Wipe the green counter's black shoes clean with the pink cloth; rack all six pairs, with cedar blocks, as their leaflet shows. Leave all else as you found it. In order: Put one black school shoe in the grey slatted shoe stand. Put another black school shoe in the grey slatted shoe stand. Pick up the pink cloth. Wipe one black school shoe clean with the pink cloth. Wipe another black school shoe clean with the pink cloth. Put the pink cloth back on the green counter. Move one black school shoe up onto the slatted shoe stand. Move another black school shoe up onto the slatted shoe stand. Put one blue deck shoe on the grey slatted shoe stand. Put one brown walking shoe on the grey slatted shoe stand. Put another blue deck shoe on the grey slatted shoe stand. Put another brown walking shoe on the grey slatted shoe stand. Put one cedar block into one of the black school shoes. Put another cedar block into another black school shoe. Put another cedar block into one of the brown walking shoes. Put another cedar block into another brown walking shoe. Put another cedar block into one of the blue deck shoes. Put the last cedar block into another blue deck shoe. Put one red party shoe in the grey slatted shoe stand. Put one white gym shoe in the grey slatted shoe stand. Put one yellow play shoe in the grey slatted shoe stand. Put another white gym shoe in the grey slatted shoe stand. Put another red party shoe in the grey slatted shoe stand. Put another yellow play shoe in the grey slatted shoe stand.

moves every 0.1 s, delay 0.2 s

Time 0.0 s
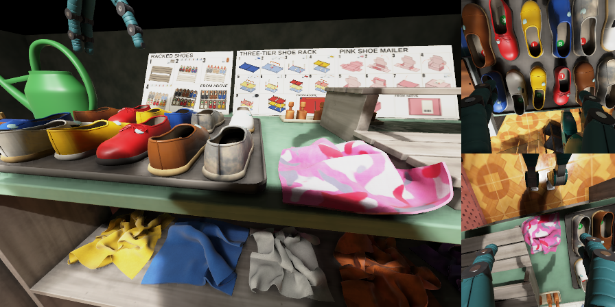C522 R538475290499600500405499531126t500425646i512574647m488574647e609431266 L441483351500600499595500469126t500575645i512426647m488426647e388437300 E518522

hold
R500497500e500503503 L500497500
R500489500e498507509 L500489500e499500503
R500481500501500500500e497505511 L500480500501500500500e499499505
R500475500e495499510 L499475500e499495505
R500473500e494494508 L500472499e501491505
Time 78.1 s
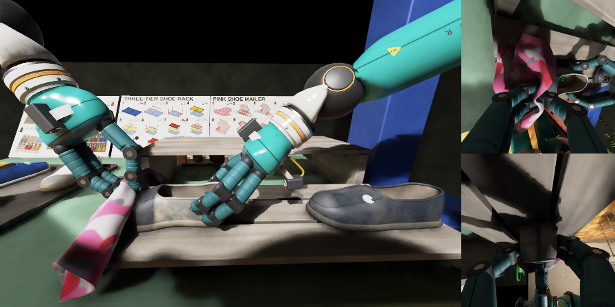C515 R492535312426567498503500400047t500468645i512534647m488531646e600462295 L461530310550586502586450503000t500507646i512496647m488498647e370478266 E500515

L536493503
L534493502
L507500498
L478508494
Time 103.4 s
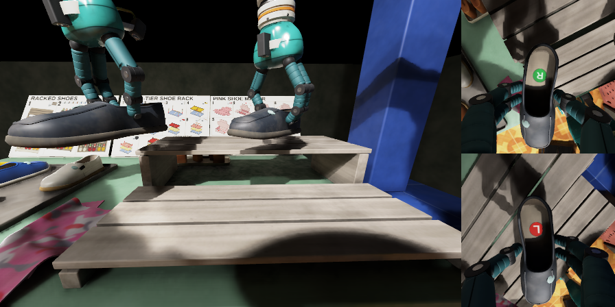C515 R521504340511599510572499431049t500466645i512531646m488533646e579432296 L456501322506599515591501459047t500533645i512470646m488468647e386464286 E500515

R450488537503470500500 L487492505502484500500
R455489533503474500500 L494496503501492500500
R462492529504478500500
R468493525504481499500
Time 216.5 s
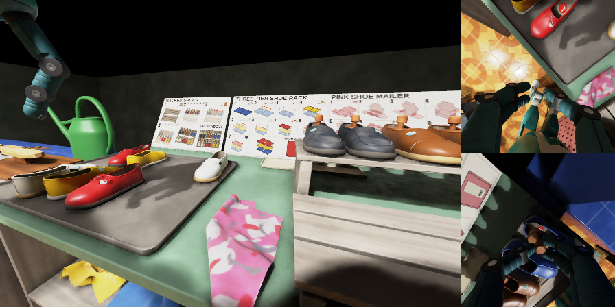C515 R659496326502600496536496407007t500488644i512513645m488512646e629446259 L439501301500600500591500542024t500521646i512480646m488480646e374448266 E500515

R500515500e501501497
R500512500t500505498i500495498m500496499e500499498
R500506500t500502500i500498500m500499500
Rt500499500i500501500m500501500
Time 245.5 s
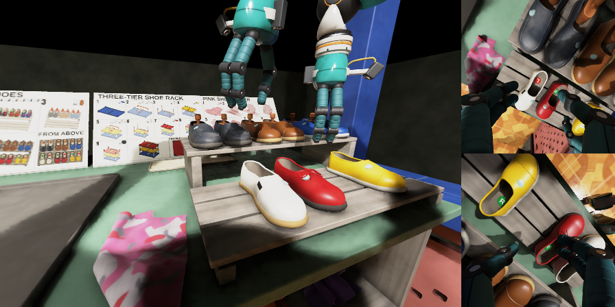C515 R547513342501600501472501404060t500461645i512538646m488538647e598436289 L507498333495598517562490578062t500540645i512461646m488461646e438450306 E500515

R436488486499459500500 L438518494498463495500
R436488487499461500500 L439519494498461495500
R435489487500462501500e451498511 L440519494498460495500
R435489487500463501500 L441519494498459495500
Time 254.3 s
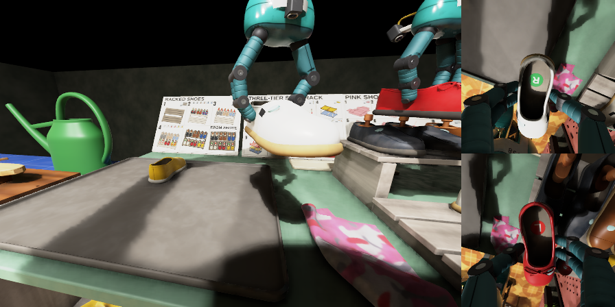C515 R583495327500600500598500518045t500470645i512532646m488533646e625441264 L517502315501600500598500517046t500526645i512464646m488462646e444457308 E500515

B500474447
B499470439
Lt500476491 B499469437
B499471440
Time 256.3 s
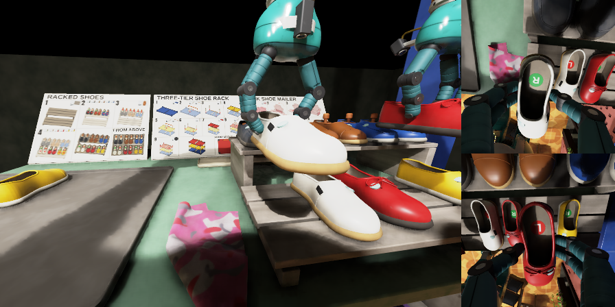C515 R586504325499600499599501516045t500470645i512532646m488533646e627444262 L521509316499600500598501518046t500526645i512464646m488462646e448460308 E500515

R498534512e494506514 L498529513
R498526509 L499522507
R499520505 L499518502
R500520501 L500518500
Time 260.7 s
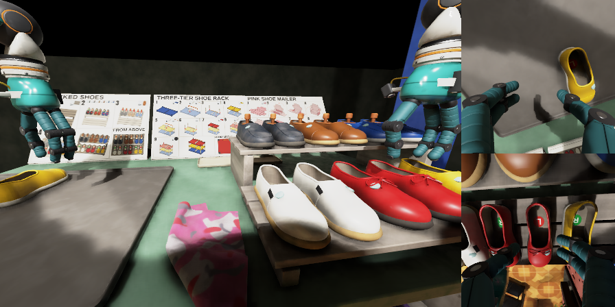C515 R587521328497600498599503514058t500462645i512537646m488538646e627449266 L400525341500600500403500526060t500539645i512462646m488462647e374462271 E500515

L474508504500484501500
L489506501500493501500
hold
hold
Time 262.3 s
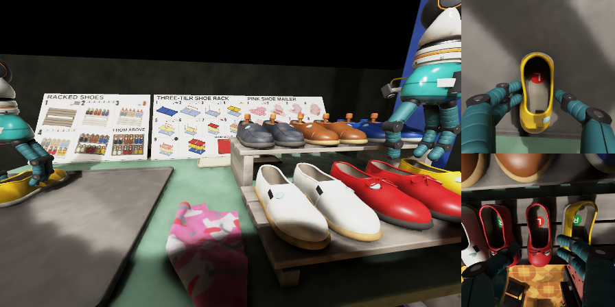C515 R587521328497600498599503514058t500462645i512537646m488538646e627449266 L379542343500600500401500485049t500533645i512467646m488467647e373467271 E500515

Lt500487497i500510498m500511498
Lt500479494i500518496m500519496
R500500499 L500499500t500476492i500520495m500521495
R496497495500498500500 L500491500t500475491i500521494m500521494
R491492489500495500500 L500479500
R483485478501490499500 L504463500500503500500i500520495
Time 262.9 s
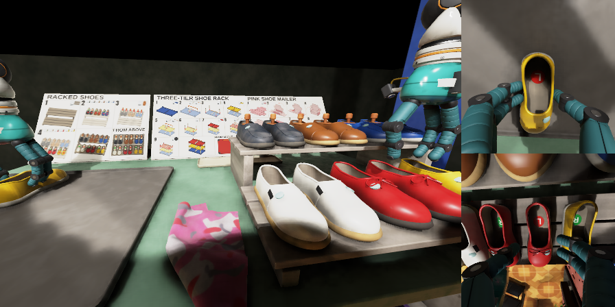C515 R587521328497600498599503515058t500462645i512537646m488538646e627449265 L379541343500600500401500485044t500530645i512469646m488470647e373467270 E500515

R476479468501486499500 L512453500500507500500
R471475462501483499500 L529458502500516500500
R470474460500482499500e501488490 L546470503500526500500
R471475462500482500500 L558480504500533500500e510494515
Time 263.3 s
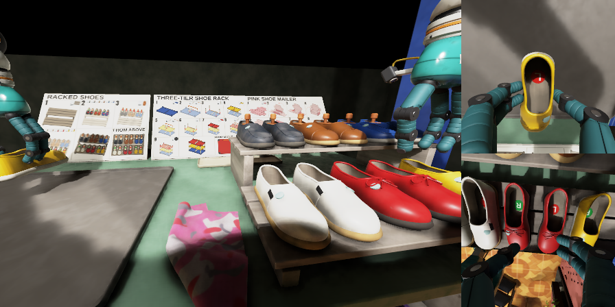C515 R578513317499600499595502531058t500462645i512537646m488538646e628447262 L383525344500600500400500493044t500530645i512469646m488470647e373463269 E500515

R473477466500484500500 L563484504500535500500
R480483475500489500500 L565484504500536500500
R488490484499493500500 L565485504500537500500
R495495493 L565485505500537500500
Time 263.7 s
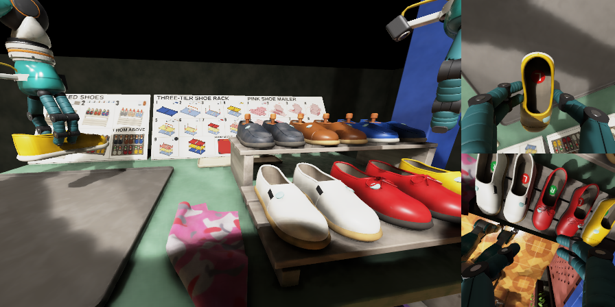C515 R566503302500600501585500553058t500462645i512537646m488538646e628442258 L408516345500600500409500541044t500530645i512469646m488470647e377460275 E500515

R498499498499499500500 L565485504500537500500
L565485504500536500500
R500500500 L565484504500536500500e537495529
L565484504500537500500e542492528
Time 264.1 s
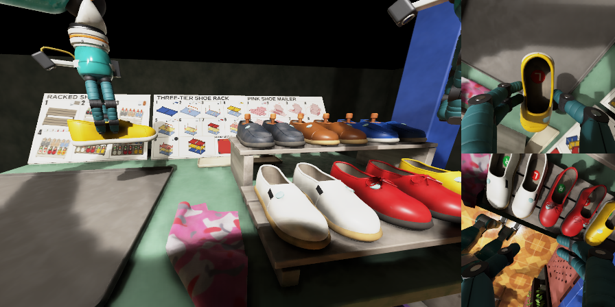C515 R563501299500600500582500557058t500462645i512537646m488538646e627441259 L436510346500600500445500583044t500530645i512469646m488470647e387460287 E500515

L565484504500537500500
L565484505500536499500
L564487504500536500500
L565485504500537500500
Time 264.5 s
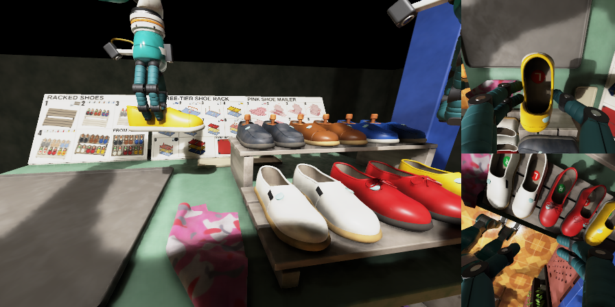C515 R564501299500600500582500557058t500462645i512537646m488538646e627441259 L465503348500600500497500600044t500530645i512469646m488470647e406458299 E500515

L565485504500537500500
L563485504501536499500
L558486503501533500500
L544490502501525500500
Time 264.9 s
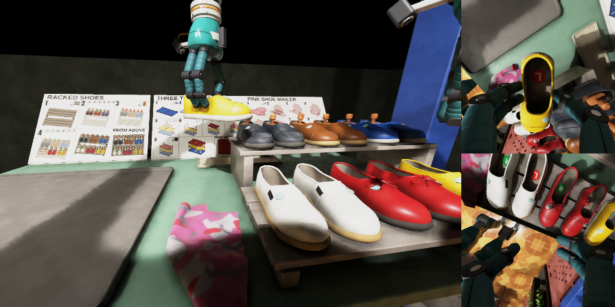C515 R564501299500600500582500557058t500462645i512537646m488538646e627441259 L493497349500600499550501586044t500530645i512469646m488470647e431455306 E500515

L528494501500516500500
L513497501500508499500
hold
hold
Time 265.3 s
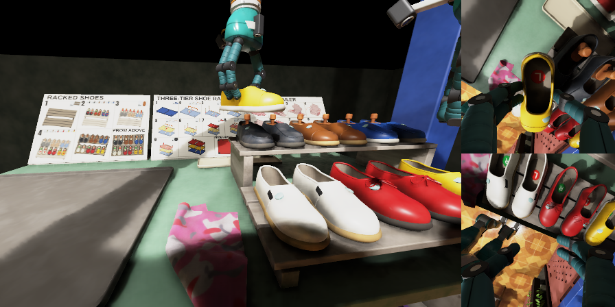C515 R564501299500600500582500557058t500462645i512537646m488538646e627441259 L510493350499600499576501565044t500530645i512469646m488470647e451452306 E500515

hold
hold
B501497495
L500499500 B504492485
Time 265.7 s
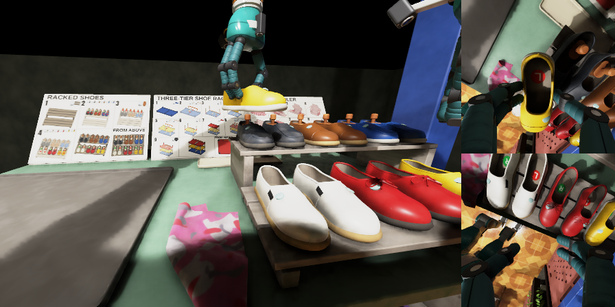C515 R564501299500600500582500557058t500462645i512537646m488538646e627441259 L510493350500600500576500565044t500530645i512469646m488470647e452452306 E500515

B507485473
B509479463
L502501501500500501500 B511474454
L501500500 B513470448
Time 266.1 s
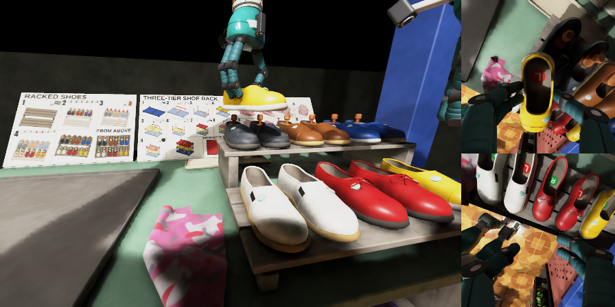C515 R564501299500600500582500557058t500462645i512537646m488538646e626441260 L510493350501600500576500565044t500530645i512469646m488470647e450452305 E500515

B514467442
B514464438
B515463436
B515464438
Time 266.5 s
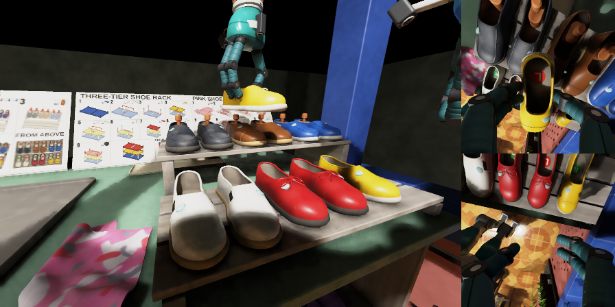C515 R564501299500600500582500557058t500462645i512537646m488538646e624441261 L510493350500600500576500565044t500530645i512469646m488470647e448451304 E500515

B514466440
B513469444
B511472450
B510476458
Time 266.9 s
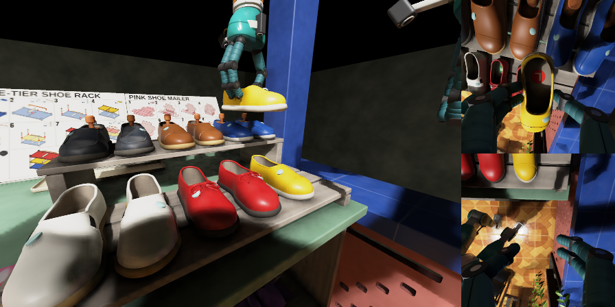C515 R564501299500600500582500557058t500462645i512537646m488538646e624441260 L510493350500600500576500565044t500530645i512469646m488470647e449451304 E500515

B508482468
B506488478
B503494489
hold
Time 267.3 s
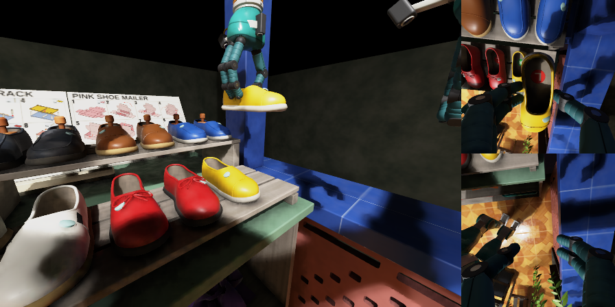C515 R564502299500600500582500557058t500462645i512537646m488538646e626441259 L510493350499600500576501565044t500530645i512469646m488470647e451451305 E500515

hold
hold
hold
hold
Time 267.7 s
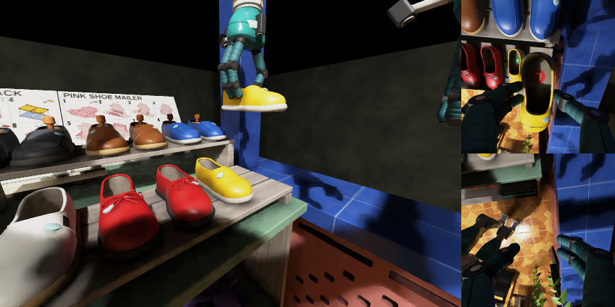C515 R564501299500600500582500557058t500462645i512537646m488538646e628441259 L510493350500600500576500565044t500530645i512469646m488470647e453451306 E500515

hold
hold
L502509498500501500500
L504522497501502501500
L506540496502503501500
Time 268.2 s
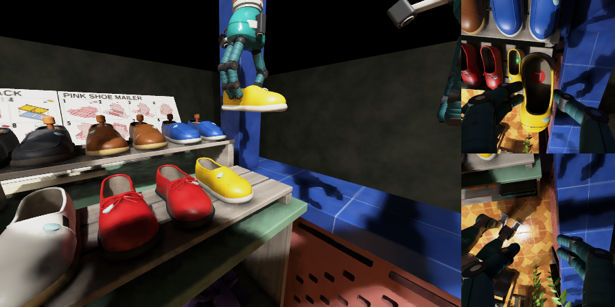C515 R564501299500600500582500557058t500462645i512537646m488538646e627441259 L510493350500600500576500565044t500530645i512469646m488470647e452451306 E500515

L506553497502503501500
L500554502
L495545508
L493535509
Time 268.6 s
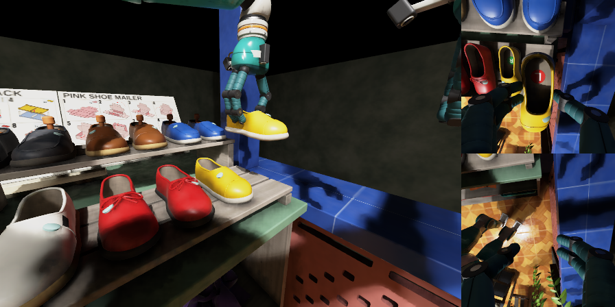C515 R564501299500600500582500557058t500462645i512537646m488538646e627441259 L512509349498600502578500562044t500530645i512469646m488470647e451460307 E500515

L494527507
L497522504
L499520501
L500517500
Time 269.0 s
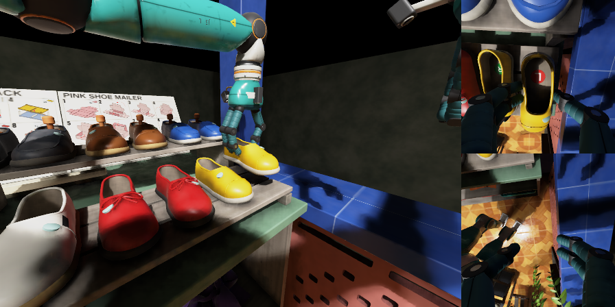C515 R564501299500600500582500557058t500462645i512537646m488538646e627441259 L510525352498600502579500562044t500530645i512469646m488470647e449468308 E500515

L500514500t500481495i500515497m500516496
L500508500t500494499i500505499m500506499
L500502500t500501500i500499500m500499500
Lt500502500i500498500m500498500
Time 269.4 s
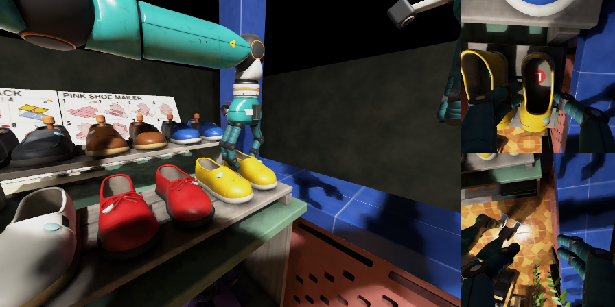C515 R564501299500600500582500557058t500462645i512537646m488538646e627441259 L510533352498600502579500562044t500530645i512469646m488469647e449473308 E500515

Lt500502500i500497500m500497500
Lt500503500i500496500m500496500
Lt500504500m500496500
hold
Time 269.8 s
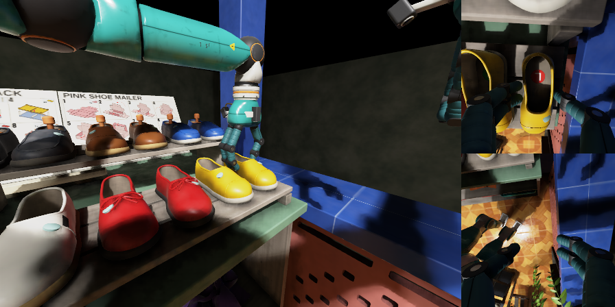C515 R564501299500600500582500557058t500462645i512537646m488538646e627441259 L510534352498600502579500562049t500533645i512467646m488467647e449473308 E500515

hold
Lt500501500
Lt500501500
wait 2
L500492500
L498481499
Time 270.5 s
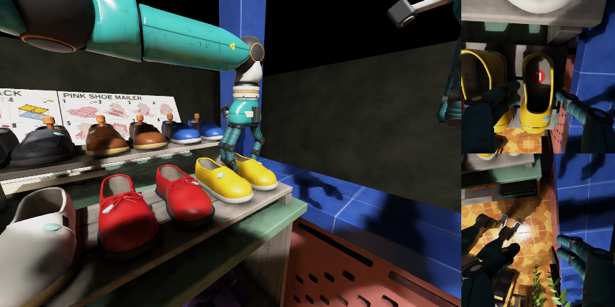C515 R564501299500600500582500557058t500462645i512537646m488538646e627441259 L510534352498600502579500562056t500537645i512464646m488464647e449473308 E500515

L491467493
L482458486499500500500t500504500i500496500m500496500
L471457479499500499500t500509500i500491500m500491500
L464461474
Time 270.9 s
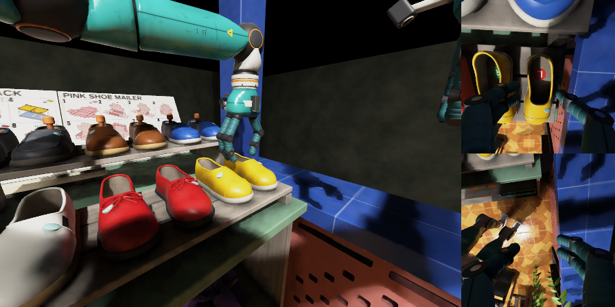C515 R564501299500600500582500557058t500462645i512537646m488538646e627441259 L508526351498600503579500562056t500537645i512464646m488464647e447469308 E500515

L461466472498500499500i500494500
L464469473
L473477479t500501500
L483486487
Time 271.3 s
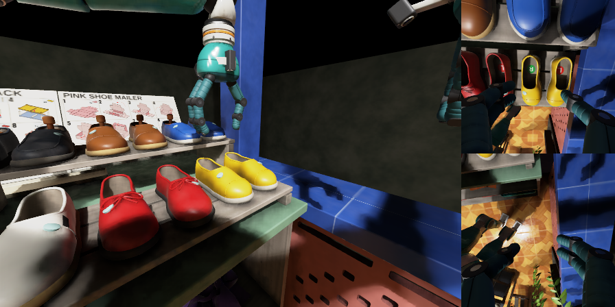C515 R564501299500600500582500557058t500462645i512537646m488538646e627441259 L494509341500600502579499562073t500545645i512456646m488456647e428461307 E500515

L492494494
hold
hold
hold
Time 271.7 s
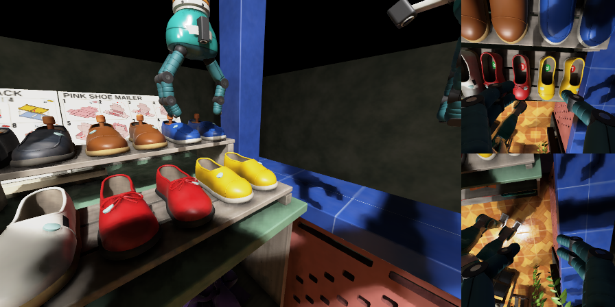C515 R564501299500600500582500557058t500462645i512537646m488538646e627441259 L485501335500600501579499562074t500546645i512455646m488455647e418457304 E500515

hold
hold
hold
hold
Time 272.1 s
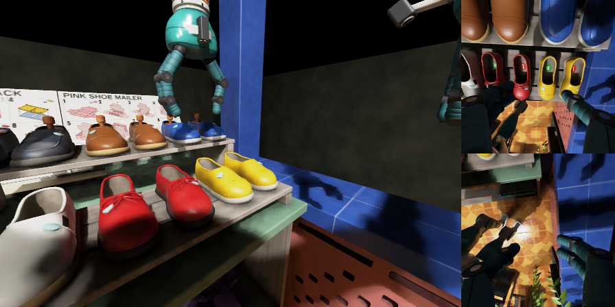C515 R564501299500600500582500557058t500462645i512537646m488538646e627441259 L485501335500600500579500562074t500546645i512455646m488455647e418457304 E500515

hold
hold
hold
hold
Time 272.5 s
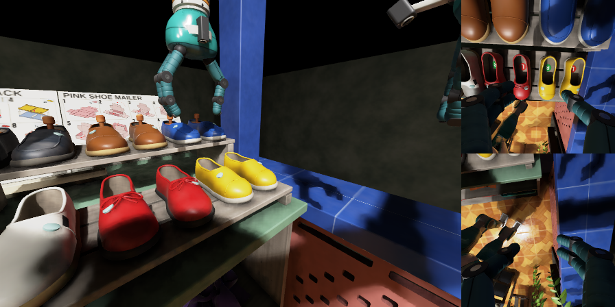C515 R564501299500600500582500557058t500462645i512537646m488538646e627441259 L485502335500600500579500562074t500546645i512455646m488455647e419457304 E500515

done
